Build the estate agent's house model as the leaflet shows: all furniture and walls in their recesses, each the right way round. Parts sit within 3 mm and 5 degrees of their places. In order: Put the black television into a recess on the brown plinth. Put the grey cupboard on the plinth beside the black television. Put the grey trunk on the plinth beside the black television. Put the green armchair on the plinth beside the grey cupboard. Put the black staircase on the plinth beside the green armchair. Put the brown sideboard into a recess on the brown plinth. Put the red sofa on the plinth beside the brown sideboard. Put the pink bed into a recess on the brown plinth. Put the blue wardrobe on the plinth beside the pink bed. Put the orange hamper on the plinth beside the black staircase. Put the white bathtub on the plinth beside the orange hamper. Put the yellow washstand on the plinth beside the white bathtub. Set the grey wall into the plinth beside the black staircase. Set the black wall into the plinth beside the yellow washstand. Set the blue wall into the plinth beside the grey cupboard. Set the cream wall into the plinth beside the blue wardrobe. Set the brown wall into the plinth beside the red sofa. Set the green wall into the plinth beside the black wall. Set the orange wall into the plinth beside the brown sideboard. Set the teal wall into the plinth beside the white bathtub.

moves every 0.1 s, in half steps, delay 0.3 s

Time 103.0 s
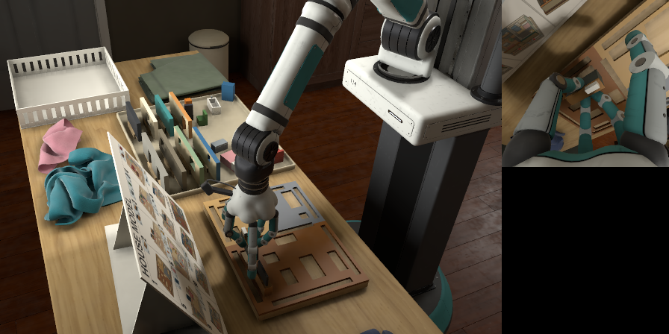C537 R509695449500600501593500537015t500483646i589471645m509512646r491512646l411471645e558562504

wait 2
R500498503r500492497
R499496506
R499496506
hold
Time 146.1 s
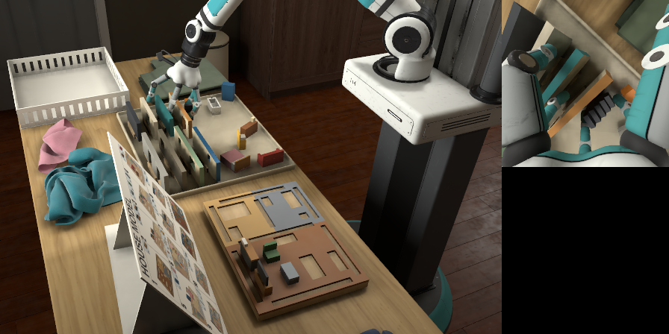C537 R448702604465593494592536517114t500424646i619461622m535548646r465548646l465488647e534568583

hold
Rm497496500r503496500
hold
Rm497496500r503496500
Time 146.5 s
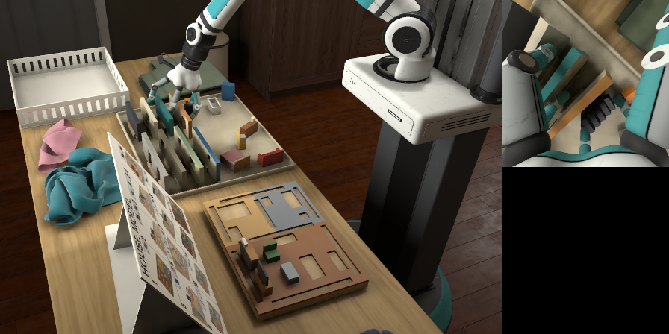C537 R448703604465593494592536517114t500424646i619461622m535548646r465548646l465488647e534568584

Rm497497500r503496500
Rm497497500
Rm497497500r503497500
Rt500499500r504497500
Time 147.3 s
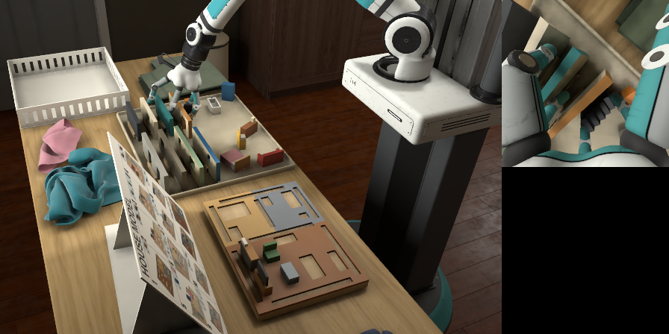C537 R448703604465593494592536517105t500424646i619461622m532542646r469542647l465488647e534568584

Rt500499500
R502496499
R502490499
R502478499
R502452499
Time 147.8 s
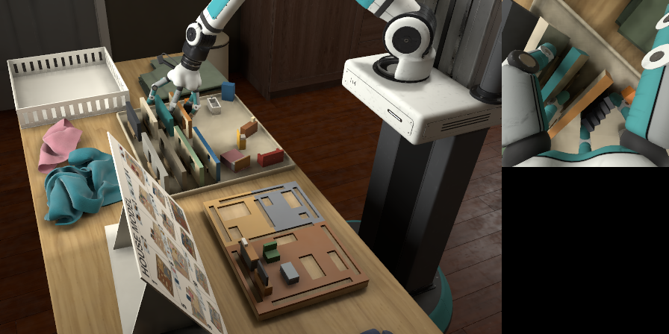C537 R448703604465593494592536517105t500422646i619461622m532542646r469541647l465488647e534568584

R503428498
R506418495500496500500
R510422490500490500500
R514442479500476500500
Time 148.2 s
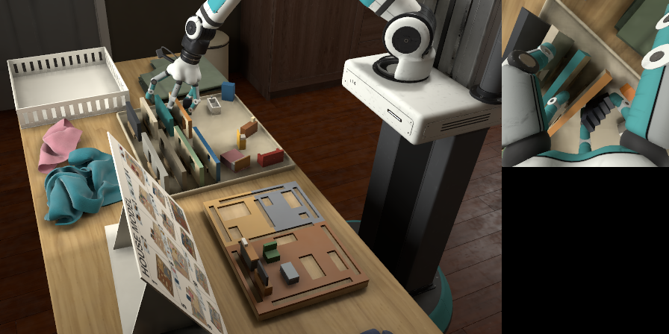C537 R448693604464593494592536517106t500422646i619461622m532542646r469541647l465488647e538562582

R521466466500460500500
R530484451499444498500
R536494442500434497500
R539498436500428500500
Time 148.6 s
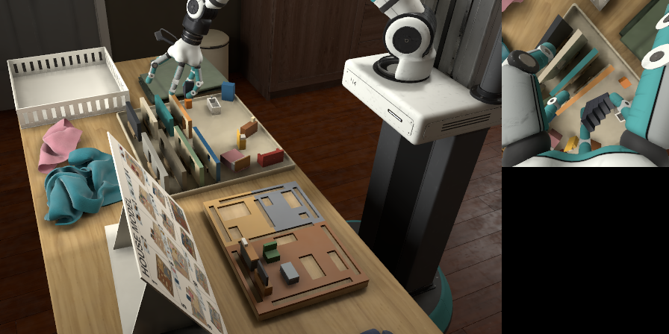C537 R451681599466593488587536533106t500422646i619461622m532542646r469541647l465488647e544555580

R539498434500424500500
R540498431499424498500
R540500431499424498500
R539500434500424500500
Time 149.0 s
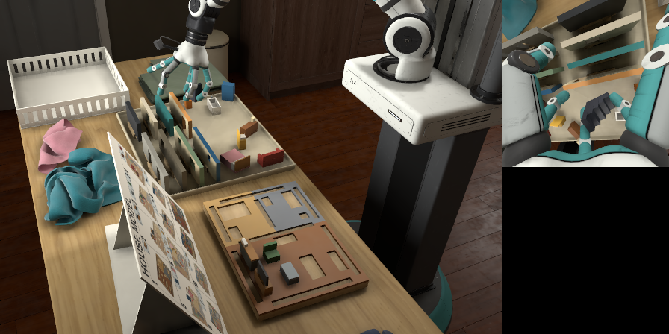C537 R459681585478594473558535573106t500422646i619462622m532542646r469541647l465488647e545553577

R539498434502424499500
R540498431502426499500
R540498431500426500500
R540498431499424498500
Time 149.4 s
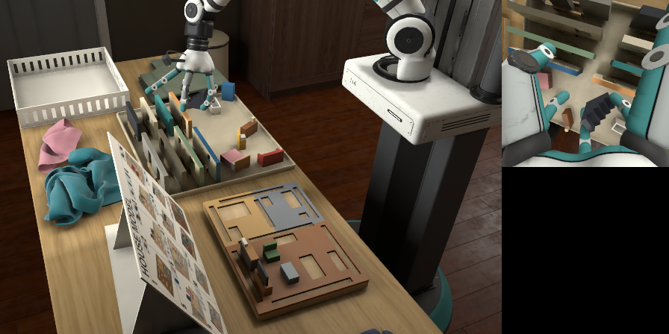C537 R468681570497594466508534594106t500422646i619462622m532542646r469541647l465488647e544553572

R538498432500424500500
R538498432500426500500
R540498431502426499500
R540498431502424499500
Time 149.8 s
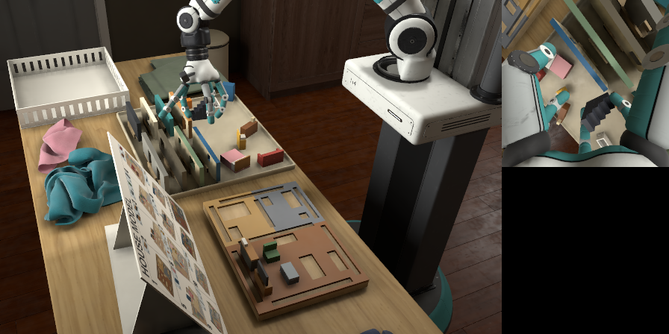C537 R477681554516594470455534583106t500422646i619462622m532542646r469541647l465488647e542553564

R538498429500426500500
R538498429500426500500
R541498429500426500500
R543498431500426500500
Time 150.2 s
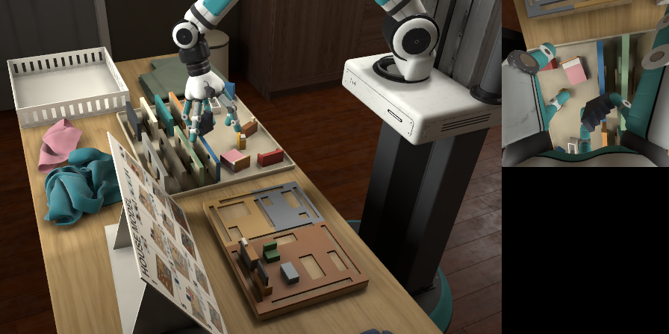C537 R486681539529594484417533546106t500422646i619462622m532542646r469541647l465488647e543552554

R543498431500426500500
R541498429500426500500
R543498431500426500500
R541498432498426501500
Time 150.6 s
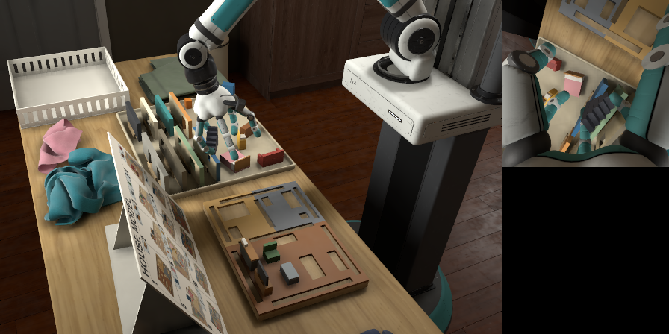C537 R495681524533594503406533493106t500422646i619462622m532542646r469541647l465488647e546551542

R541498432498426501500
R543498431500426500500
R543498431500424500500
R544498433497424500500
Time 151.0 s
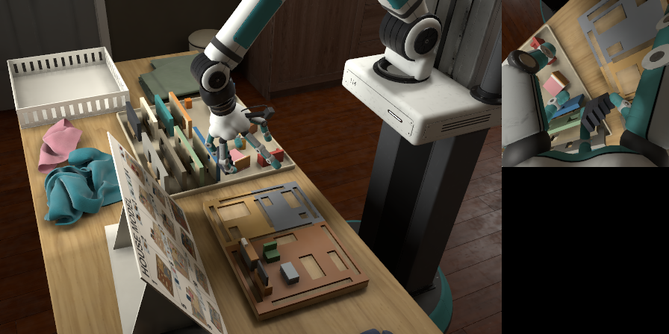C537 R504681509525595520425532443106t500422646i619462622m532542646r469541647l465488647e552549530

R542500434497426500500
R542506434498426501500
R543516435498426501500
R540532438500430500500
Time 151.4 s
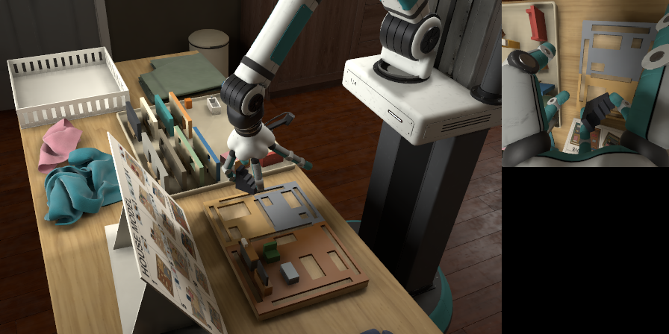C537 R513681494510595530469532411106t500422646i619462622m532542646r469541647l465488647e561548521

R538548442499434498500
R531552453497446500500
R524546469498460501500
R514530482498476501500
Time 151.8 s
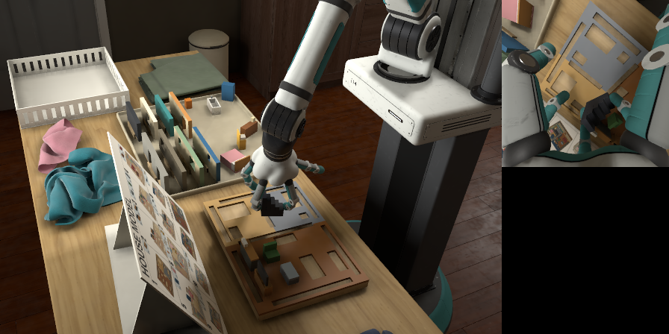C537 R521688480493595531520532407106t500422646i619462622m532542646r469541647l465488647e567550511

R507514492497490500500
R503504500
R501500502500500500500
R501498502500500500500
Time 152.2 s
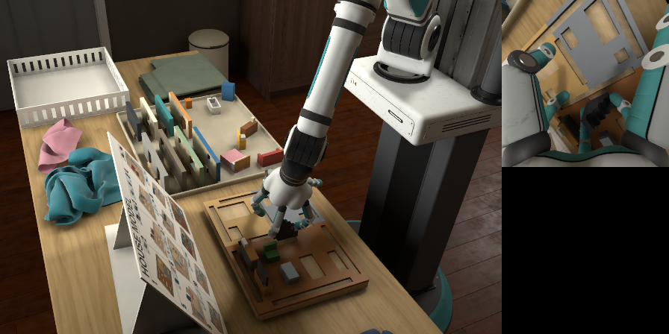C537 R525696474487595529538531413106t500422646i619462622m532542646r469541647l465488647e568553506

hold
R500498503
R499502506497500500500
R501506507496502501500
R501506507496502501500
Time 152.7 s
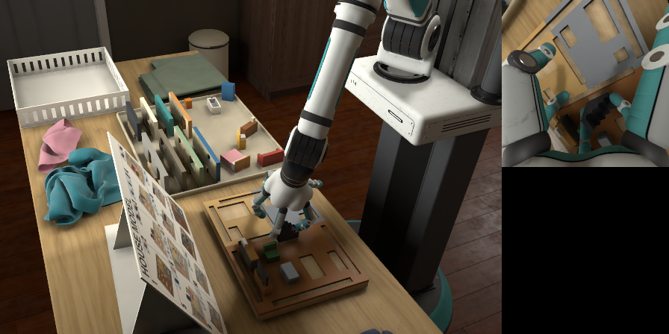C537 R525696474487595528539531413106t500422646i619462622m532542646r469541647l465488647e568554506

R501504504
R501500504497500500500
hold
hold
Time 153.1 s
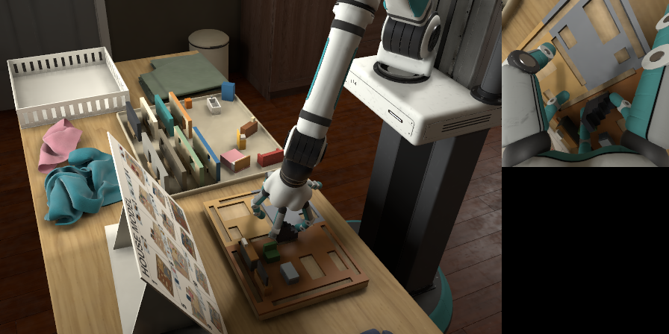C537 R525697475487596526538529412106t500422646i619462622m532542646r469541647l465488647e567554506

hold
hold
hold
R501500504
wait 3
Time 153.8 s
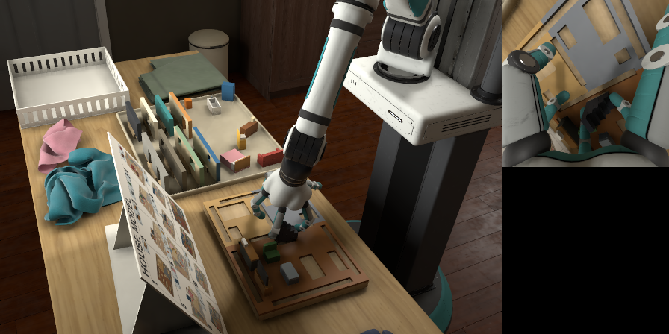C537 R525697475487596525538528412106t500422646i619462622m532542646r469541647l465488647e567553506

hold
R500500503
hold
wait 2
R503498500501500502500
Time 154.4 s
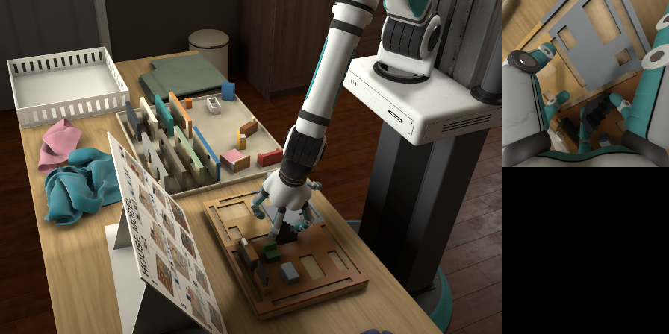C537 R524698476487596525538528412106t500422646i619462622m532542646r469541647l465488647e567554506

R504500499501502502500
hold
hold
R501500502
R501502502
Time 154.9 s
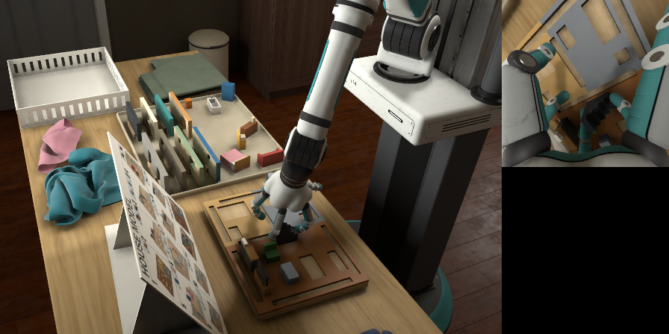C537 R525698475487596526537529412106t500422646i619462622m532542646r469541647l465488647e567554506

R501504502
R500506503
R500506503
hold
R501500502
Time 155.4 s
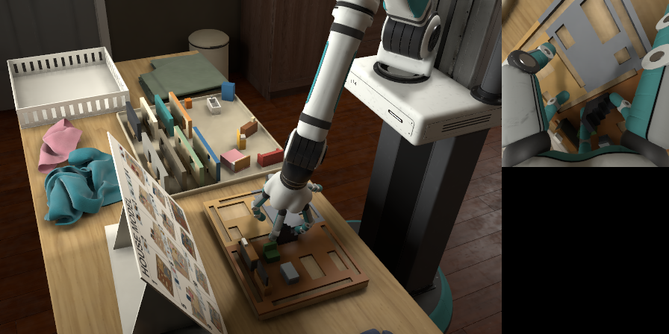C537 R525699475487596526537529412106t500422646i619462622m532542646r469541647l465488647e567555505

hold
hold
Rm503505500r497505500
hold
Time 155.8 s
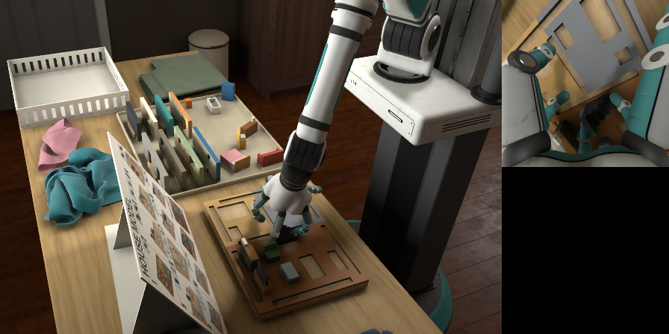C537 R525700475487596526537529412105t500422646i619462622m532542646r469541647l465488647e566555505

Rm503505500r497505500
Rm503505500r496505500
Rm503505500
Rm503505500r496504500
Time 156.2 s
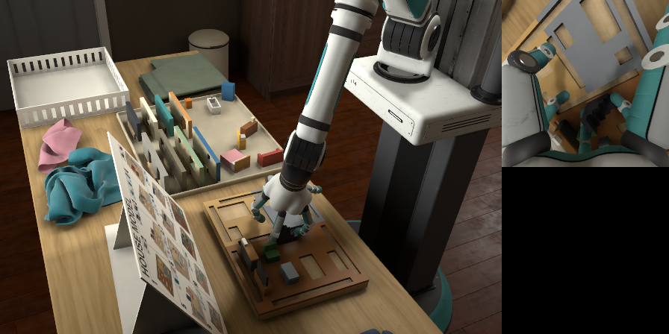C537 R525700475487596526537529412110t500422646i619462622m533544646r466545647l465488647e566555505

Rm503505500r496504500
Rt500501500m503505500
Rm503505500r498504500
hold
hold
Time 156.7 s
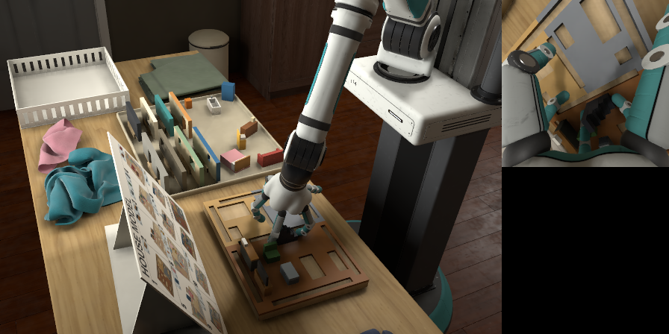C537 R525700475487596526537529412115t500422646i619462622m535546646r463548647l465488647e566555505

R502492503i501500499m500500501r502499501
R502478503r503499501
R501454502m500500501r502499501
R501436502r500500499
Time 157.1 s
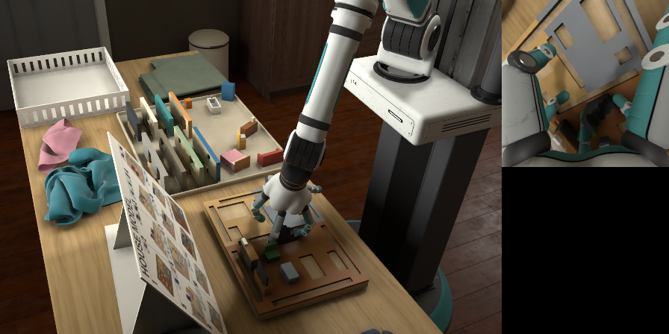C537 R525700475487596526537529412116t500423646i619462622m536548646r463549647l465488647e567555505

R500446503m500501500r499501499
R500466503m499501500
R500484503
R501494502m500501500
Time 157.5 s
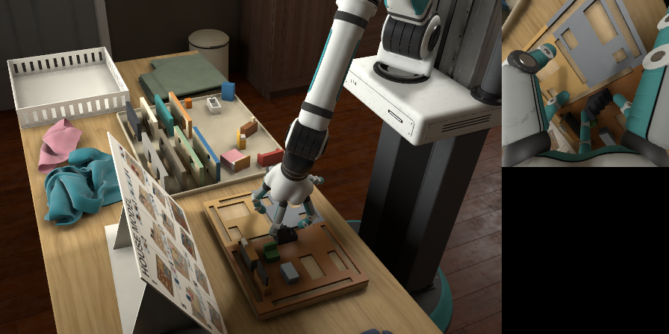C537 R525690475486596526537529412116t500423646i620461621m537548647r465548647l465488647e570548510

hold
hold
R501494507498502501500t500505500i493502508m499499500r501499500l468490503
R498492514498508501500t500509500m497496500r503496500l423475482
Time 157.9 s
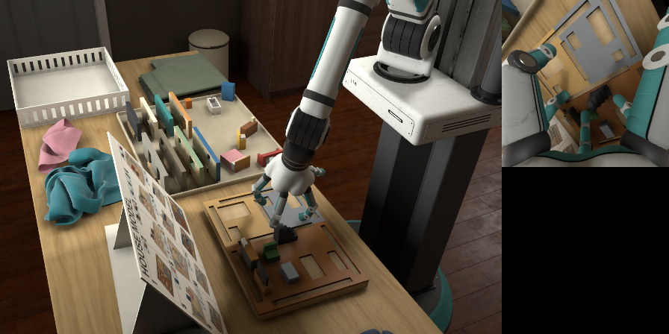C537 R525687475487596526537529412116t500423646i620461621m536549647r464549646l465488647e571548511

R496494531499520498500t500512500m495493500r505493500
R491496550496534498500t500511500m493491500r507491500
R485496575494550499500t500509500m493490500r507490500
R483498595493564498500t500506500m493490500r507491500
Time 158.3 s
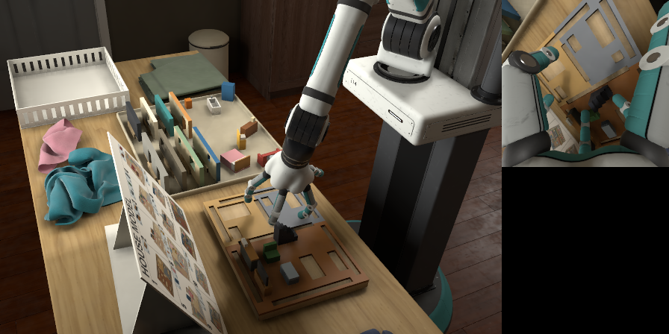C537 R524686478489596526530529409106t500432646i614463628m534546647r466546646l403468641e571547513

R480498604492572499500t500507500m493490500r507491500
R481498609491576502500t500509500m493491500r507490500
R482498610491576502500t500511500m493491500r507490500
R482498610492576503500t500511500m493491500r507490500l499500500
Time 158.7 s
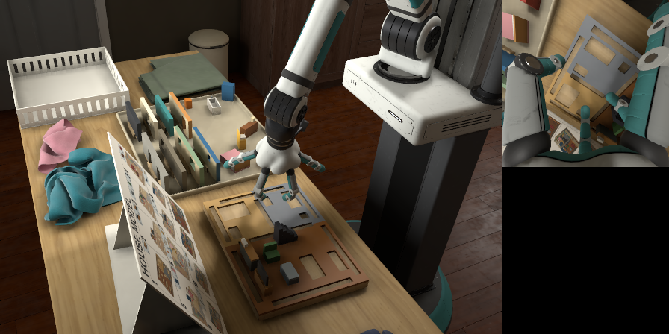C537 R521686497501597523487523404081t500442646i613464629m525535647r474535647l388463629e566543523

R481498612494576505500t500511500m493490500r507491500
R481500612494576505500t500511500m497495500r503496500
R482498610495576507500t500511500m497496500r503496500
R482498610496574508500t500511500
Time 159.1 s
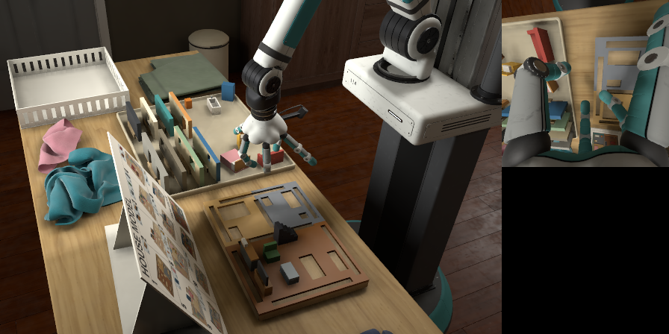C537 R517686521510599513435516426053t500455647i613464629m517524647r482524647l387463629e563540537

R484498612498574507500t500511500
R482498610499576508500t500506500m499498499
R484500609499576508500t500502498i498500502m497496498r503497498l501500501
R484500609502574509500t500501500i499500500m500500499r501500500l501500500
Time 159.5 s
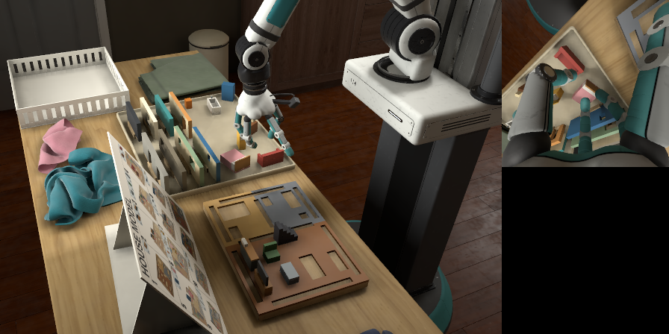C537 R512686545510599503404510474038t500469647i613464629m515520647r485520647l387463629e561538551

R484504606503572508500t500504500m500501500
R485512598503568508500t500502500m499499500r501499500
R488524578503556508500t500505498i499500501m497496498r503495498l501500501
R490534559504542505500t500500501i504499496m501501500r499500500l496499496
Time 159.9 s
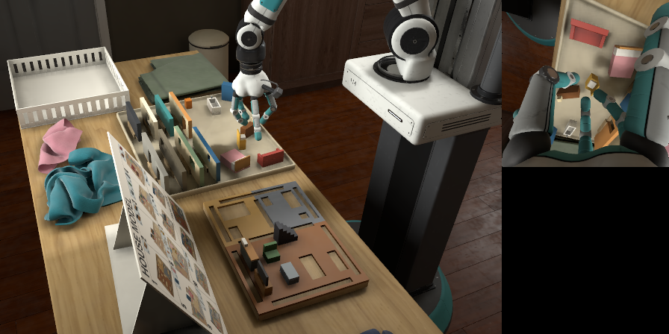C537 R508687569504600498405504531034t500473646i610464631m514519646r487519646l390464632e561539563

R496530534504524502500t500500501i504499496m501500500r499500500l496499496
R498518514501510502500t500502499i502499498m499499500r500499499l498499498
R500506503501502502500t500501500i504499496m501502501r499502501l496499496
R501500502i504499496m501502501l496499496
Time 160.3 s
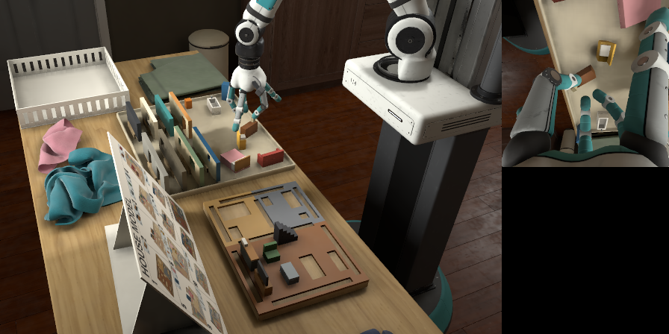C537 R506693582501600499420501560030t500475646i609465633m513518645r487518646l391465633e556543569

hold
hold
hold
hold
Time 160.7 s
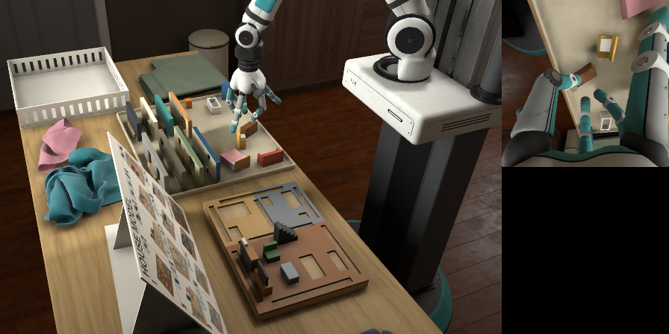C537 R505694583500600500421500561032t500476646i609465633m514520646r486519647l391465633e555543570

R502498499
R503498498
hold
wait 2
R503504500
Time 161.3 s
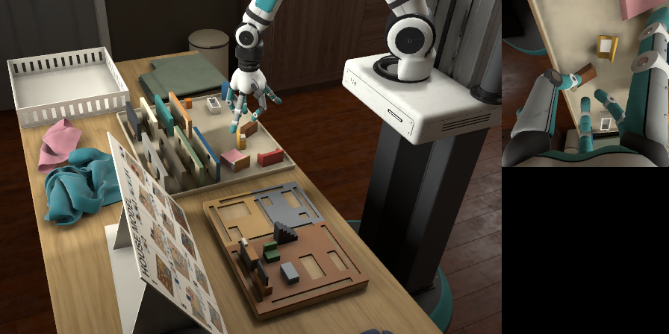C537 R506694582500600500421500561032t500476646i609465633m514520646r486519647l391465633e555543570

R504508499
R505518496
R505530496
R504534499
R503532500
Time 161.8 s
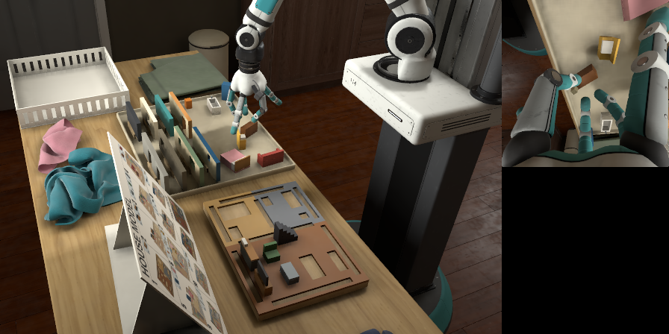C537 R506696582500600500421500561032t500476646i609465633m514520646r486519647l391465633e554544570

R503522500
R500512500
hold
R503500500
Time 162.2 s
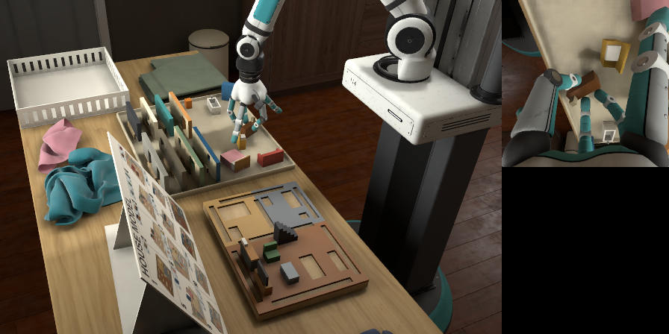C537 R506703582500600500421500561032t500476646i609465633m514520646r486519647l391465633e549548571

hold
hold
Rt500502500i502499499m499498500r501498500l498499499
hold
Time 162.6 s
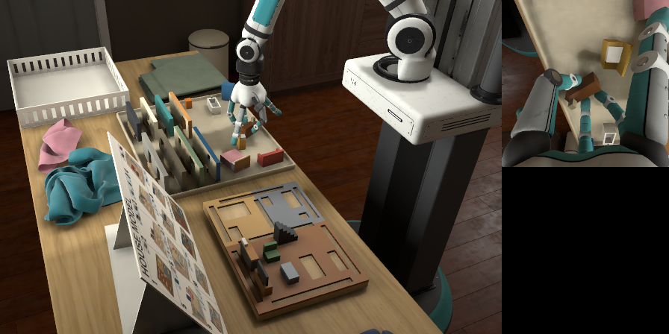C537 R506704582500600500421500561032t500476646i609465633m514520646r486519647l391465633e548549571

Rt500503500
Rt500503500m499498500r501498500
Ri501500499l499500499
Rt500503500i501500499m499498500r501498500l499500499
Rt500503500i501500499l499500499
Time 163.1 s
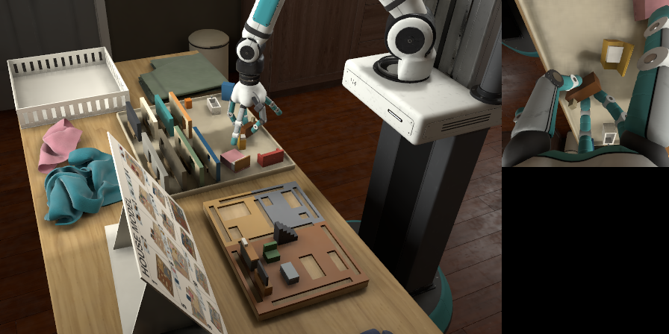C537 R506704582500600500421500561027t500479646i610464631m513518646r487518647l390464631e548549571

Rt500503500i501499499m499498500r501499500l499499499
Rt500503500i501499499r501499500l499499499
Rt500503500i501499499m499499500l499499499
Rt500503500i501500499m498499500l499500499
